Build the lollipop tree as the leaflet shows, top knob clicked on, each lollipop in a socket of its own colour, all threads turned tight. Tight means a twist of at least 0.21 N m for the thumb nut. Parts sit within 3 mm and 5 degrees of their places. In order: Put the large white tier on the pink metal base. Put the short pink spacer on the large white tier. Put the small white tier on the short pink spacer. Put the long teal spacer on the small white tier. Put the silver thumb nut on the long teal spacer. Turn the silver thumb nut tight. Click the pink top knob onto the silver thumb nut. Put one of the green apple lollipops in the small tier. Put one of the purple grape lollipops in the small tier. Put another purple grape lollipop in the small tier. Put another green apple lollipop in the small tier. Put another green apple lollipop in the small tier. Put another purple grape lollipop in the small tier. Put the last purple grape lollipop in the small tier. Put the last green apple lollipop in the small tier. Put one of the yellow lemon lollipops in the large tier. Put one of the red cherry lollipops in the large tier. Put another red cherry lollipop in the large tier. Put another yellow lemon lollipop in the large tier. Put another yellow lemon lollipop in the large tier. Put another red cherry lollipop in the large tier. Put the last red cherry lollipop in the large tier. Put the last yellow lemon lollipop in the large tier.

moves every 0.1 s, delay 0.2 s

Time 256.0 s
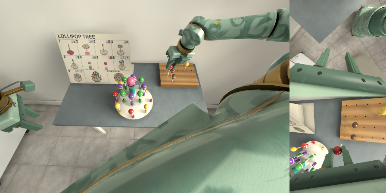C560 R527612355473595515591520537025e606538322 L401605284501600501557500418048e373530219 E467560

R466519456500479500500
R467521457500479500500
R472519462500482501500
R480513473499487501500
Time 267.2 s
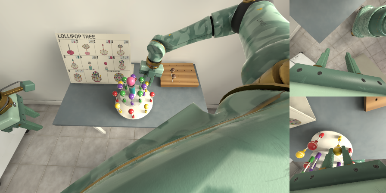C560 R499630345476596483597524496024e575542341 L401605284501600501557500418048e373530219 E467560

hold
R500497500
R501493500
R506483501
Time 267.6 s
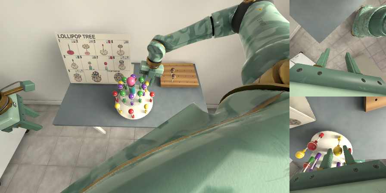C560 R500629345476596483597524496032e575542341 L401605284501600501557500418048e373530219 E467560

R513470503
R526463500
R540463494
R548464490
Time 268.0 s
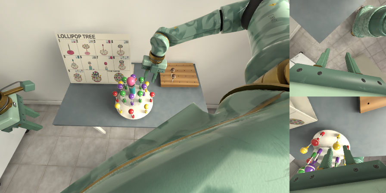C560 R506619346476596483597524497032e583537338 L401605284501600501557500418048e373530219 E467560

R549465489
R541471490
R530479493
R517488496
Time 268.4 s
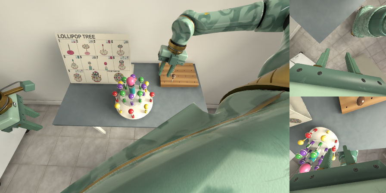C560 R525604342476596484597524497032e603535324 L401605284501600501557500418048e373530219 E467560

R507495498
hold
hold
hold
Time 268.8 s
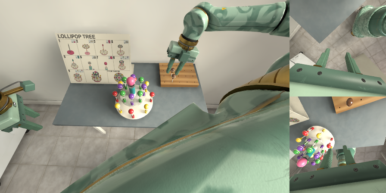C560 R529601341476596484597523497032e607536320 L401605284501600501557500418048e373530219 E467560

hold
hold
hold
hold
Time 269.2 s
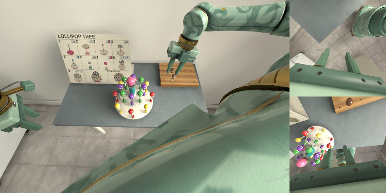C560 R529602341477596484597523497032e607536321 L401605284501600501557500418048e373530219 E467560

hold
hold
hold
hold
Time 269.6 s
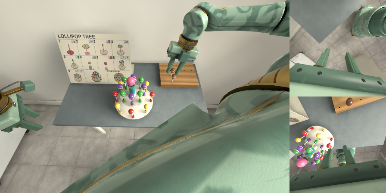C560 R529602341477596484597523497032e607536321 L401605284501600501557500418048e373530219 E467560

done
